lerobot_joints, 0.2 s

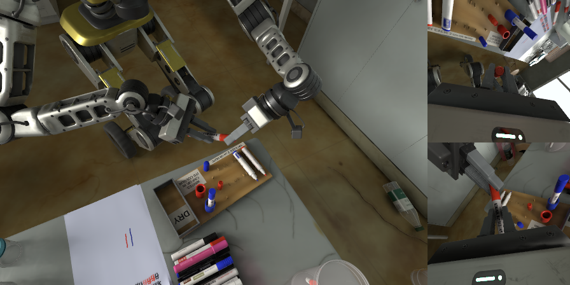R joints 15 43 -44 126 24 -49 -141, 425 -77 177, 64 52 -57, 47 -85 -25, 17. L joints 56 4 -46 59 81 -92 -136, 477 -51 191, -31 -59 -75, 16 -81 57, 18. Torso joints 135. Base. Camera 650 -323 670, -35 41 -85, 71 70 4
{"right_j1.pos": 15.0, "right_j2.pos": 42.9, "right_j3.pos": -43.9, "right_j4.pos": 126.5, "right_j5.pos": 23.6, "right_j6.pos": -49.1, "right_j7.pos": -140.5, "right_grip.pos": 15, "left_j1.pos": 55.7, "left_j2.pos": 4.2, "left_j3.pos": -46.3, "left_j4.pos": 58.9, "left_j5.pos": 80.8, "left_j6.pos": -92.2, "left_j7.pos": -136.2, "left_grip.pos": 17, "t1.pos": 134.7, "forward.pos": 0.0, "left.pos": 0.0, "turn_left.pos": 0.0}

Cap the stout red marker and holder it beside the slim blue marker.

{"right_j1.pos": 13.1, "right_j2.pos": 43.3, "right_j3.pos": -43.2, "right_j4.pos": 127.1, "right_j5.pos": 21.1, "right_j6.pos": -47.5, "right_j7.pos": -139.6, "right_grip.pos": 0, "left_j1.pos": 54.8, "left_j2.pos": 3.6, "left_j3.pos": -46.7, "left_j4.pos": 59.4, "left_j5.pos": 81.4, "left_j6.pos": -92.6, "left_j7.pos": -135.9, "left_grip.pos": 0, "t1.pos": 134.7, "forward.pos": 0.1, "left.pos": -0.1, "turn_left.pos": 0.0}
